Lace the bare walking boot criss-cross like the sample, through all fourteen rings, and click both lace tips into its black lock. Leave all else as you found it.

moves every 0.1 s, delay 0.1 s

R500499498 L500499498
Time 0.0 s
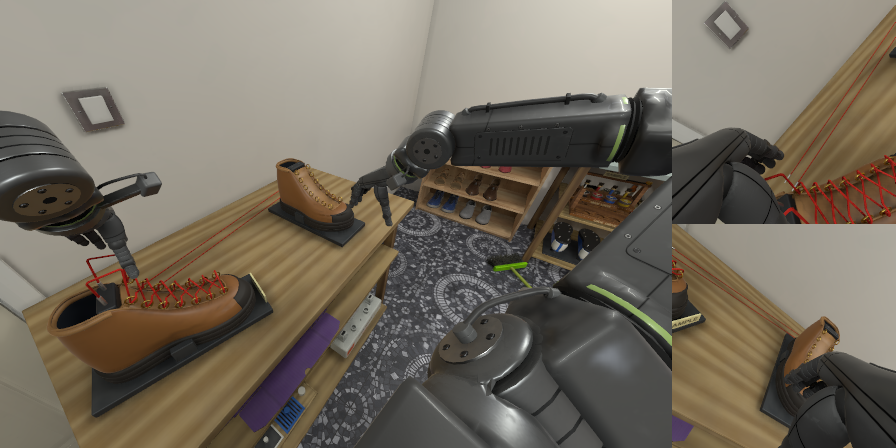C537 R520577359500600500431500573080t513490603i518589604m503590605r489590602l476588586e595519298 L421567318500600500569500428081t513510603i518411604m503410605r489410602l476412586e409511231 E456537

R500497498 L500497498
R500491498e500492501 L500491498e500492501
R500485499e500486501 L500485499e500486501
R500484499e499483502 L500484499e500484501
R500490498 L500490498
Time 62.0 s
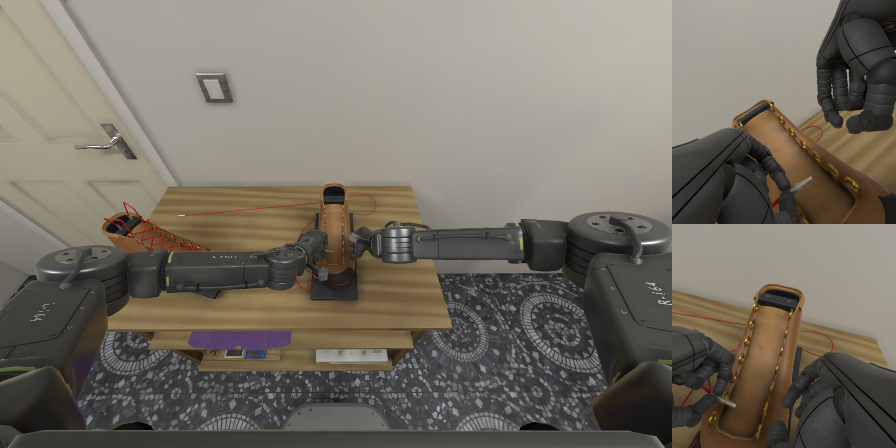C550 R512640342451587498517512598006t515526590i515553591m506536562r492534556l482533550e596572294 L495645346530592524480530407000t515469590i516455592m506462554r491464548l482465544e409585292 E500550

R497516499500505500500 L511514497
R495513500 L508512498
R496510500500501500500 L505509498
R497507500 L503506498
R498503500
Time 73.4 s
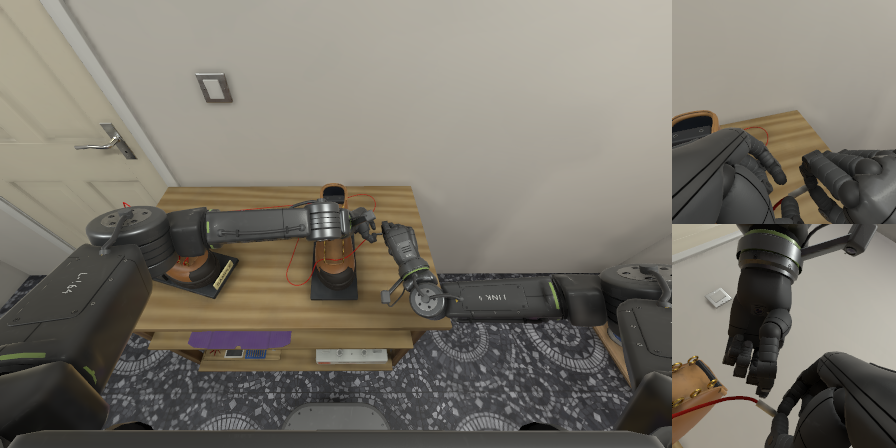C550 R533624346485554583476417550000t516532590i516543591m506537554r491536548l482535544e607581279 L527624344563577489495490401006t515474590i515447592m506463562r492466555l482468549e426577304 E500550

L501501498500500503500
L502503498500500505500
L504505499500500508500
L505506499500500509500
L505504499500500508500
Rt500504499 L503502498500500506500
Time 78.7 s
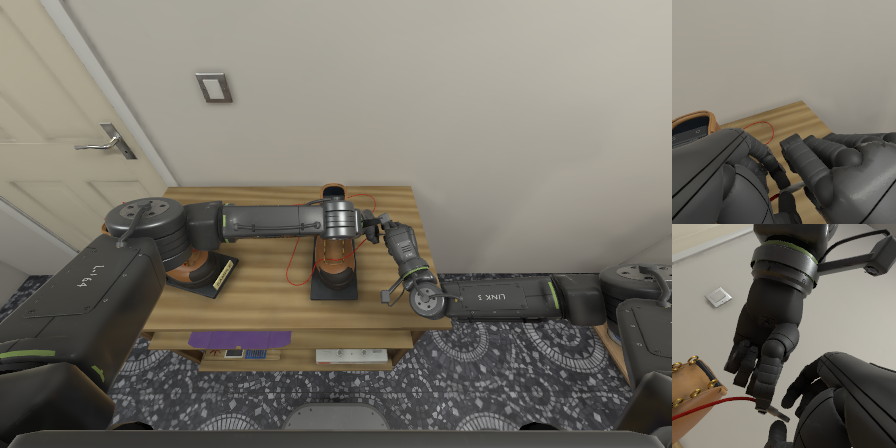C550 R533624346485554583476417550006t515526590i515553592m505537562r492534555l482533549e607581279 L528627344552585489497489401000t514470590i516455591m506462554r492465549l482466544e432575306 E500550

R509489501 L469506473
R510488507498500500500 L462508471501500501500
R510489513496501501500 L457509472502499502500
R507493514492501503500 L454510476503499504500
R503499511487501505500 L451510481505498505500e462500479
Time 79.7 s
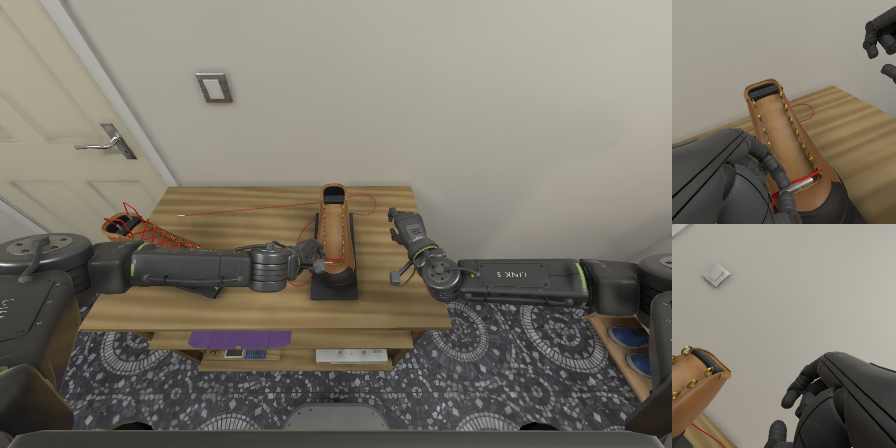C550 R536622349480573566485432571006t515526590i515553592m505537562r492534555l482533549e612573279 L492634329543590502501502400000t514470590i516455591m506462554r492465549l482466544e401576290 E500550

R463516492481502507500e476504524 L465514508501496505500e486494489
R452519492481501506500e466508530 L475517514496496502500
R445521491482501506500e459511532 L487520519492496500500
R444521491483501506500e457514528 L497522523490496499500
R447521492485502505500e457515524 L507524523489497498500
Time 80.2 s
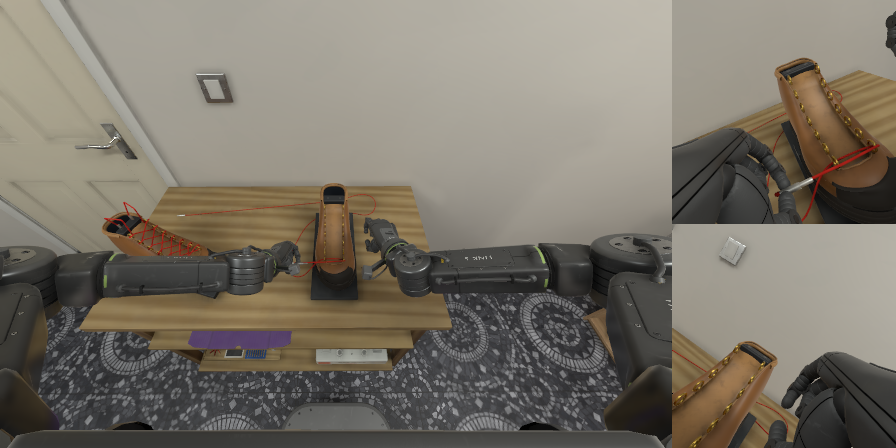C550 R519631346473587542493455589006t515526590i515553592m505537562r492534555l482533549e601575289 L477642334537593504507502400000t514470590i517455591m506462554r492465549l482466544e395575286 E500550

R455521493488501504500e461515518 L513523521490498498500
R465523495491501503500 L517521516492498498500
R476522497495500502500 L517517511495498499500
R485521499 L515512505
R492517500 L512507502499500500500
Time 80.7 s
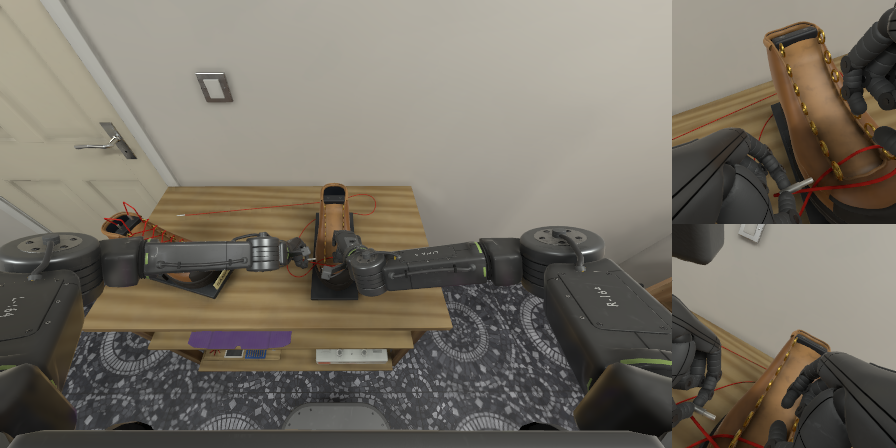C550 R500641343468591527497471596006t515526590i515553592m505537562r492534555l482533549e585582296 L483652342540591492510487401000t514470590i517455591m506462554r492465549l482466544e405578293 E500550

R496512500 L508504500
R498506499 L505502499500500500500
R499503499
hold
hold
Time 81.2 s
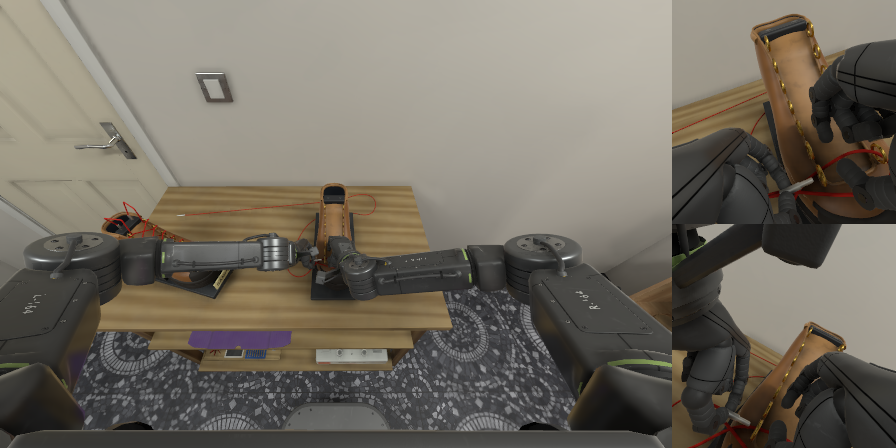C550 R497647343467591526497471596006t515526590i515553592m505537562r492534555l482533549e582586296 L486654343540591491511486402000t514470590i517455591m506462554r492465549l482466544e408580294 E500550

R501499499
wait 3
R501499499
hold
R501499499
hold
hold
R500501499500500501500 L502498499
R500503499500500502500 L503497499
R500505499500500503500 L505497499
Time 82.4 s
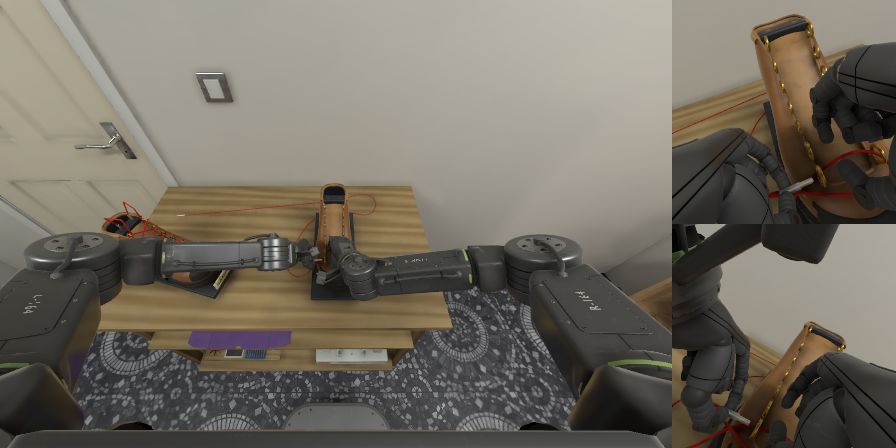C550 R497647343467591526497471596006t515526590i515553592m505537562r492534555l482533549e582586296 L486654343540591491511486402000t514470590i517455591m506462554r492465549l482466544e408580294 E500550

R499507499500500503500 L507497499
R499508499500500504500e498504498 L508497499
R498508499500500504500 L509497500
R499507499500500504500 L510498500
R499507499500500503500 L511499499
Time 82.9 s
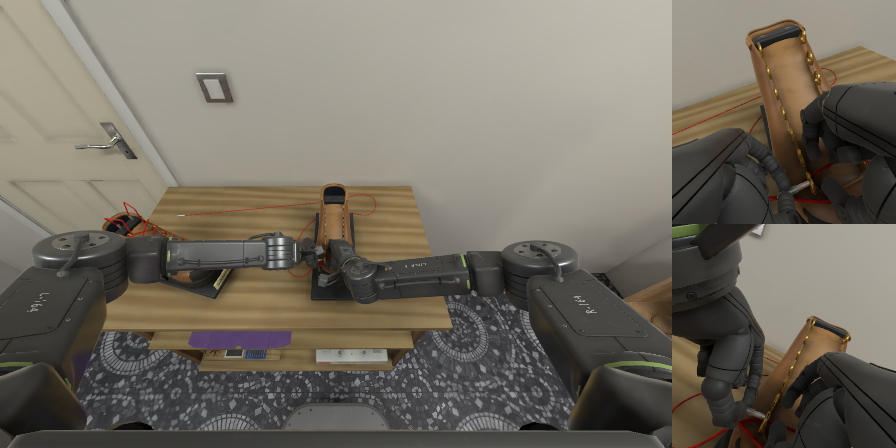C550 R497651343462589526498471596006t515526590i515553592m505537562r492534555l482533549e582588295 L489653343540591491511486402000t514469590i517456591m506462554r492465549l482466544e410580295 E500550

R500505499500500503500 L509499499
R500503499 L506499499
hold
L501499499
hold
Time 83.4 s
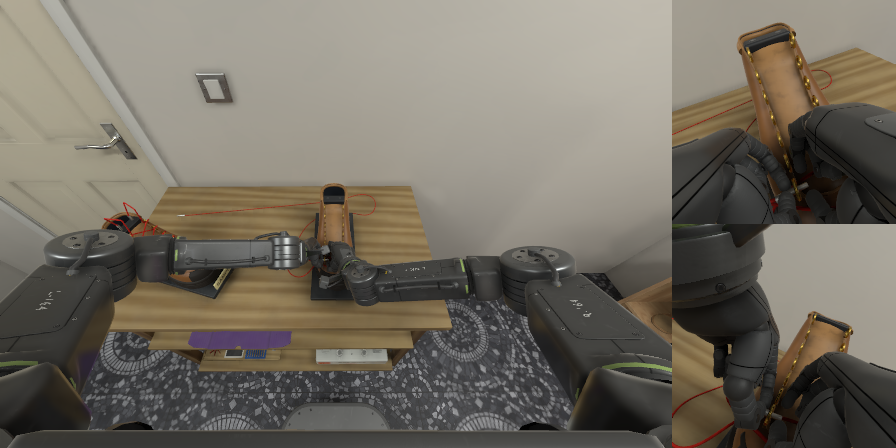C550 R496652343459588526499471596006t515526590i515553592m505537562r492534555l482533549e582590293 L492653343540591491511486402000t514470590i517456591m506462554r492465549l482466544e412581296 E500550

hold
Rt500504500i501495500l500499501
hold
Rt500504500i500495500
Rt500503500i500495500
Ri500495500
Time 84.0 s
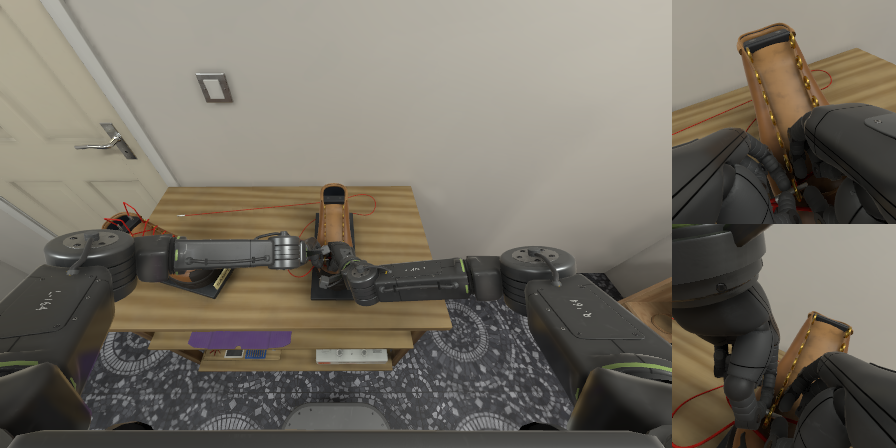C550 R496652343459588526499471596000t515529590i516548592m505537562r492534555l482532550e582590293 L492653343540591491511486402000t514470590i517456591m506462554r492465549l482466544e412581296 E500550

Rt500503500i501495500
R500500499t500504500
Rt500500499i500499499
Rt500502498i500497497m500500498r500500499l501501499
Rm500500497r500500497l501500498
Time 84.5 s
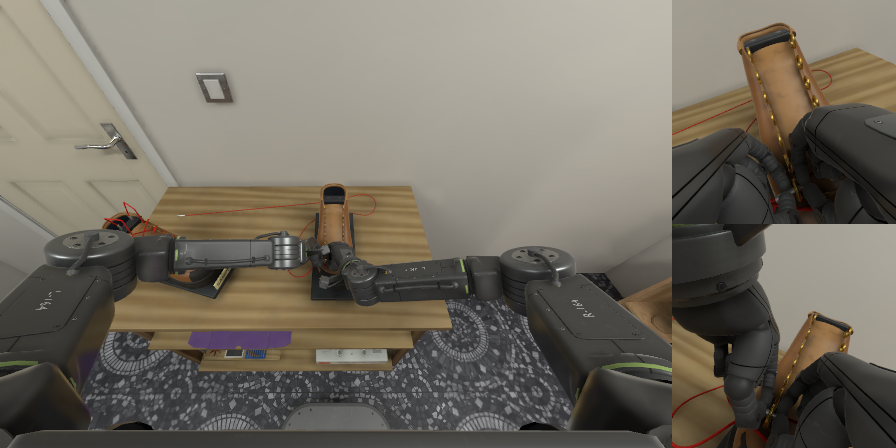C550 R496653343459588526499471596000t515532591i516544592m505537562r492534555l482532550e582590293 L492653343540591491511486402000t514470590i517456591m506462554r492465549l482466544e412581296 E500550

Rt501504498i501496498l501500498
Rt500503499i500497499m500500497l500500498
Rr500501498l500500498
Rm500500498
Rl500501499
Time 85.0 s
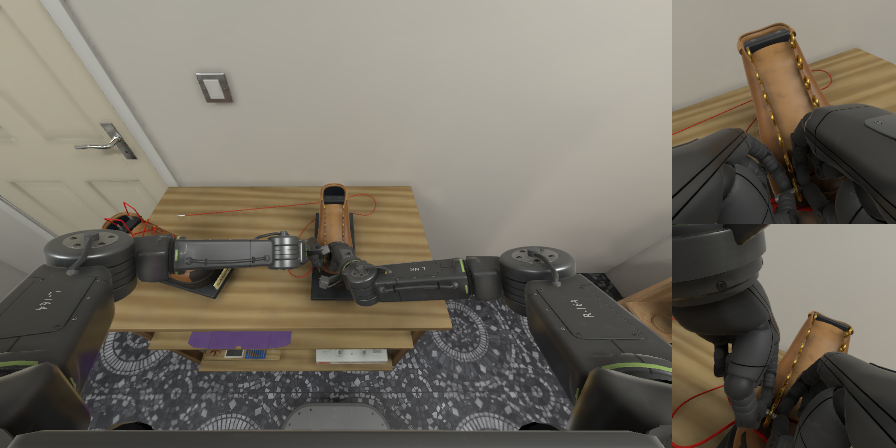C550 R496653343459588526499471596000t514531591i516543592m506537558r492534552l482533547e582590293 L492653343540591491511486402000t514470590i517456591m506462554r492465549l482466544e412581296 E500550

hold
Lt501498499i500502499
Lt501500500i500501500
Lt500501500i500499500
Lt500502500i500498500
Lt500503500i500497500
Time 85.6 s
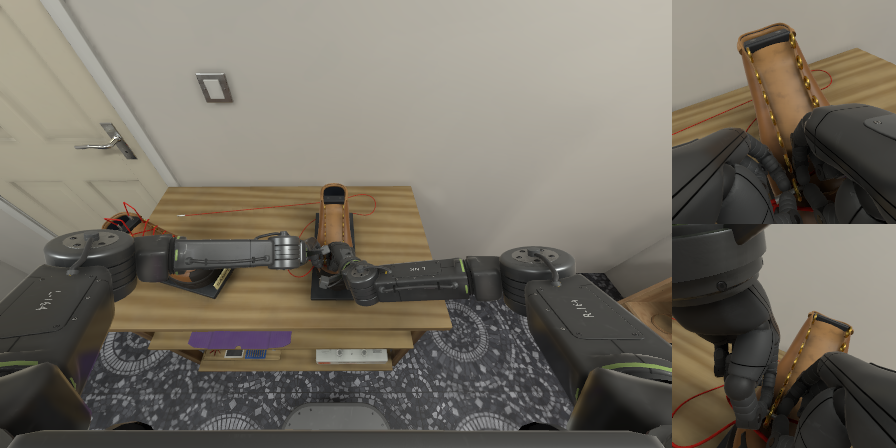C550 R496653343459588526499471596000t514531591i516543592m506537557r492535551l482534546e582590293 L492653343540591491511486402000t515470590i516455592m506462554r492465549l482466544e412581296 E500550

Lt500505500i499493500m500501503r500501502l500501502
Lt500503501m500500505r500501504l500501503
Lt500501501i499495500m500500505r500500503
Li499498500m499500505r500500503l500500503
hold
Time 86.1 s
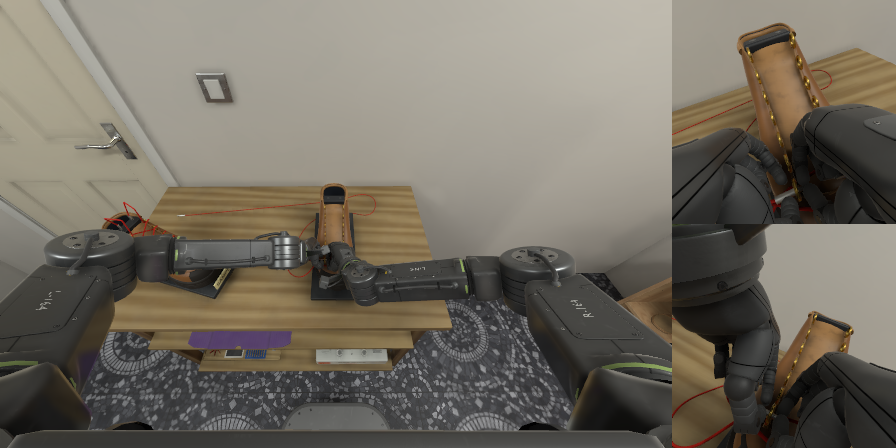C550 R496653343459588526499471596000t514531591i516543592m506537557r492535551l482534546e582590293 L492653343540591491511486402006t515474591i515448592m506463559r492465552l482467547e412581296 E500550

Lm500501503r500500502
Ll501500501
Lm500500501r500500501
hold
Lr500501501l500500501
hold
R501499499500500498500 L499498499
R503498499500502495500 L497495499
R506497499501503492500 L495492500498500500500
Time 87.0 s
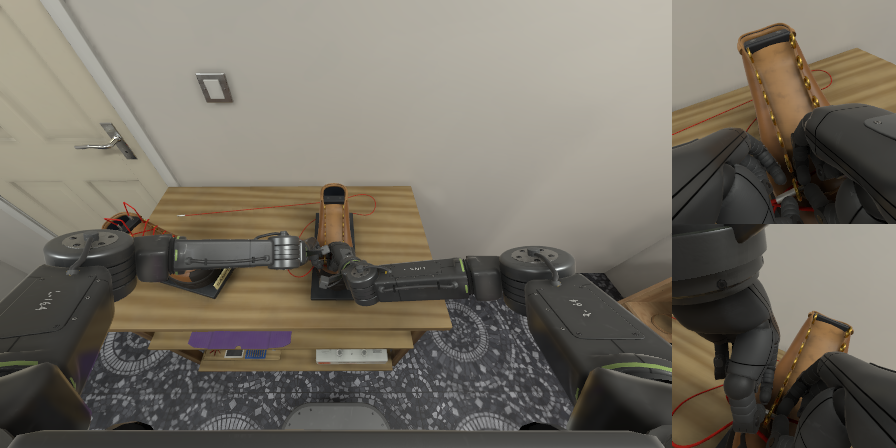C550 R496653343461588526499471596000t514531591i516543592m506537557r492535551l482534546e581590293 L492653343540591491511486402006t515474591i515447592m505464562r492466556l482467550e412581296 E500550

R509496499501504489500 L493490501495500500500
R510496499501504489500 L491489503491500500500
R510496499500503492500 L490489505487500500500
R509497499500502495500 L491489506486500500500e502479509
R508498500 L494491505489500500500e503482508
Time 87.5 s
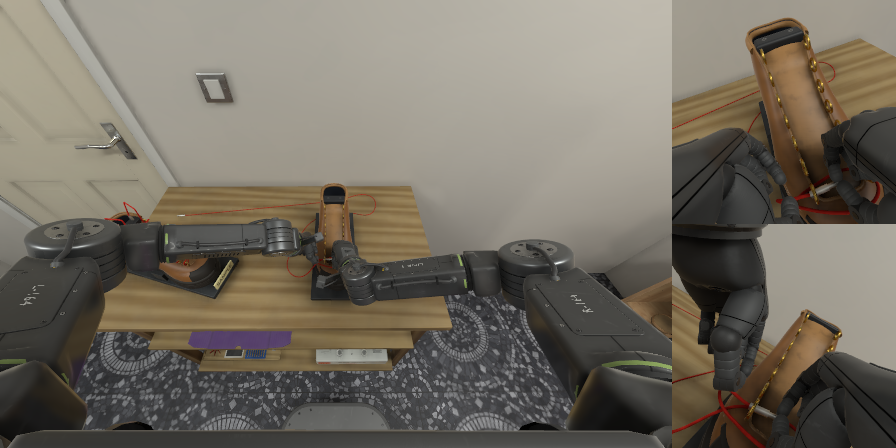C550 R501651343474592528500471596000t514531591i516543592m506537557r492535551l482534546e581588295 L488649344540590481511474404006t515474591i515447592m505464562r492466556l482467550e411576297 E500550

R505498499 L497494502493500500500
hold
R501499499
hold
L500499499
hold
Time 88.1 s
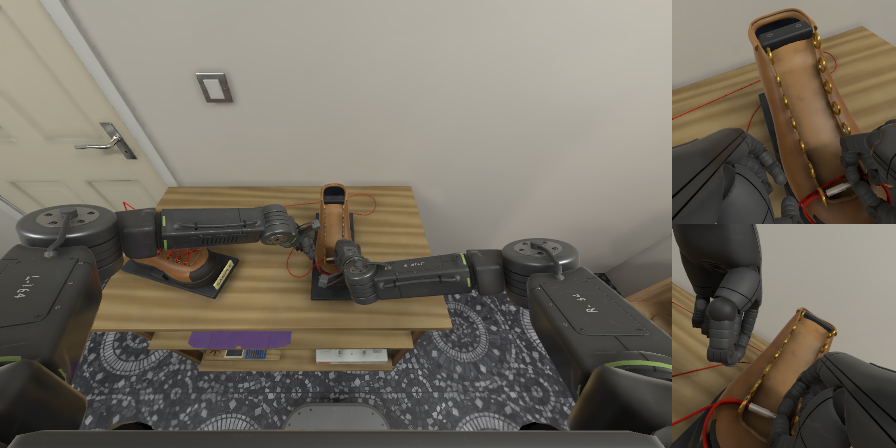C550 R503651344476593529500471596000t514531591i516543592m506537557r492535551l482534546e582587295 L487647345540588473511466406006t515474591i515447592m505464562r492466556l482467550e411571299 E500550

R500499499501500500500 L501499499502501500500
R500499498503499500500e499499501 L504499498506501500500
R500499498506499500500 L507500496510502500500
R501499498508498500500 L510500494514503499500
R501500498509498500500 L511501494517504499500
R501500498509498500500 L512500494519504499500
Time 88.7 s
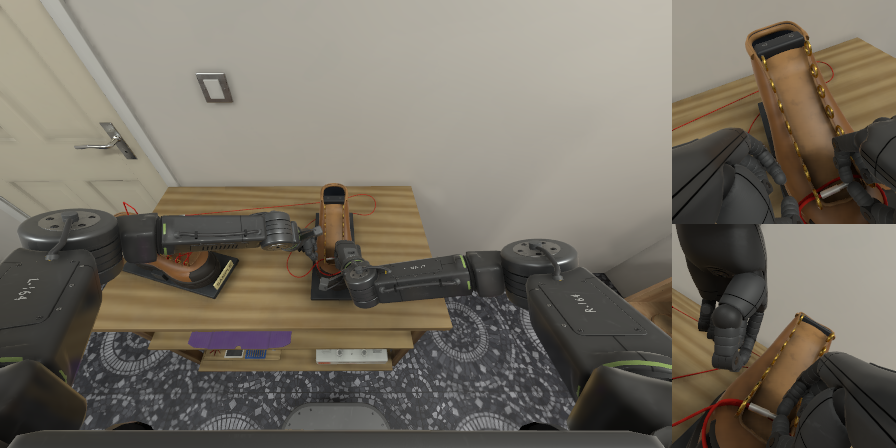C550 R502651344476591534499465594000t514531591i516543592m506537557r492535551l482534546e582588295 L489647344539590481509476403006t515474591i515447592m505464562r492466556l482467550e411573298 E500550

R500500499509498500500 L513501494519504499500
R500500499509497501500 L512501494517504499500
R500500498507498501500 L511503495514503499500
R500499499506498500500 L508504496510502499500
R500499499 L506505498506501499500
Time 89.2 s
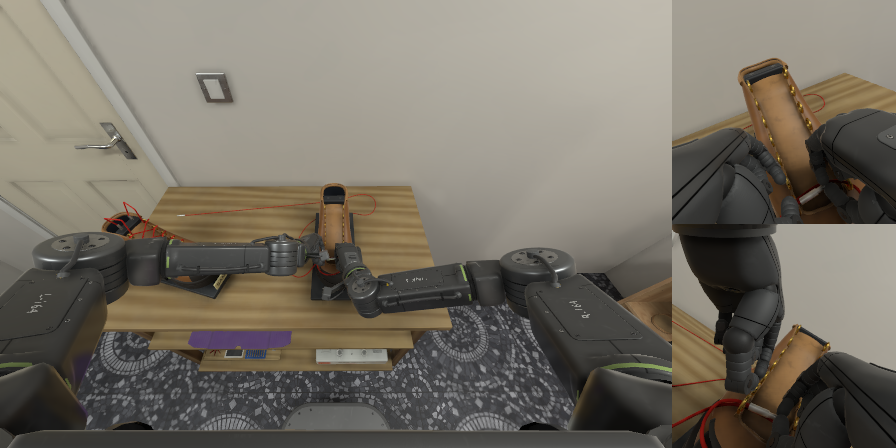C550 R503651344474586544496453588000t514531591i516543592m506537557r492535551l482534546e582591293 L494648343540591503502502400006t515474591i515447592m505464562r492466556l482467550e410581295 E500550

L504504499
hold
L501501499
hold
hold
